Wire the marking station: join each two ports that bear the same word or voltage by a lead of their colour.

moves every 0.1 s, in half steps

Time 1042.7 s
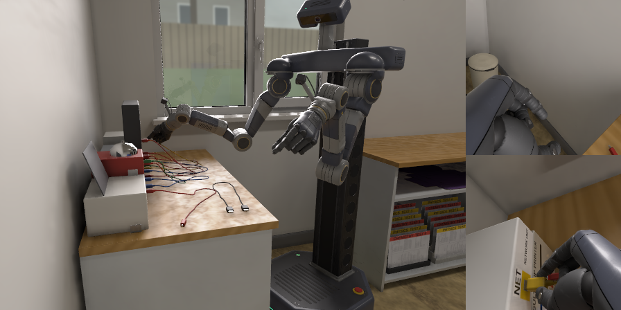C513 R399568618416551481495527596000t508540622i515562627m507545562r490543556l478542551e511570620 L530544455427568506509500600019t515476624i515429625m506457574r490460566l479461560e587576515

R478498483495502505500
R482498485
R485498488
R485500490498496502500
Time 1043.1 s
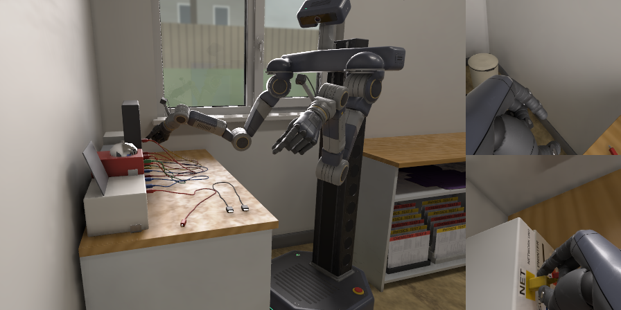C513 R398568617415550482497529596000t506542621i515563627m507545562r490543556l478542551e510569619 L530544455427568506509500600019t515476624i515429625m506457574r490460566l479461560e587576515

R485500490
hold
R485500490
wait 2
R490500499500498502500t513528486i509458478m500499501l500500501
R497502506t511513496i505474490m500499505r500498504
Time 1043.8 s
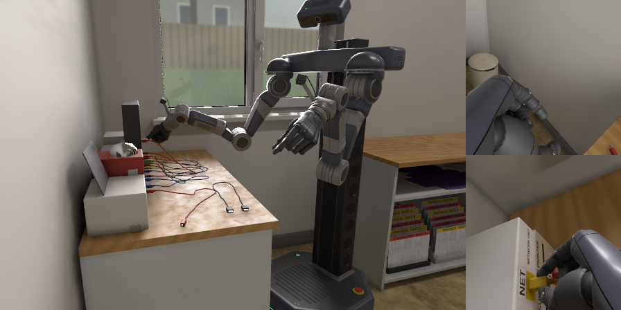C513 R398568618415550482497529596000t506541621i516563627m507545563r490543556l478542551e510569619 L530544455427568506509500600019t515476624i515429625m506457574r490460566l479461560e587576515

R499502508t509494502i501495497m500499509r500496505l501499504
R497498508500500502500t508488503i497504499r500498505l501498505
Rt509486503i490512501m499500506r500499504
R503506505i493512501m499500504
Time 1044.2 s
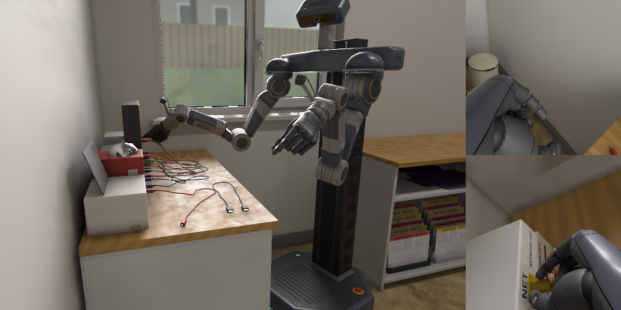C513 R398568618415549482497529596010t516529624i516564625m506544572r490540563l479540556e510569619 L530544454427568506509500600019t515476624i515429625m506457574r490460566l479461560e587576515

Rt501497500i495509500r500500502l500500502
R504498501500500500500t499500500i499501500r500500502
Rt498501500i500498500r500500502l500500502
Rt499501500r500500502
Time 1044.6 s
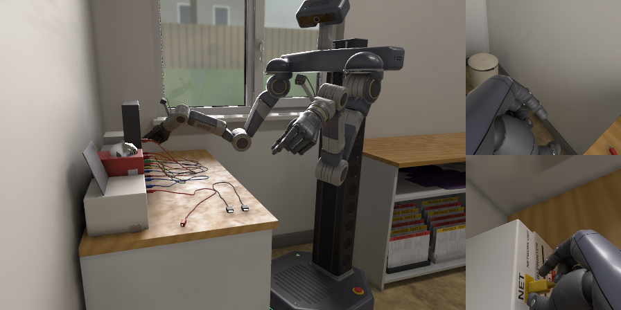C513 R398568619415549482497529596013t515527625i515567625m506544574r490540565l479540558e510569620 L530544455427568506509500600019t515476624i515429625m506457574r490460566l479461560e587576515

Rt499502500i500499500l500499502
R508492503t500501500i500498500l500499501
R515484506502498500500
R527474508510490499500e514508516
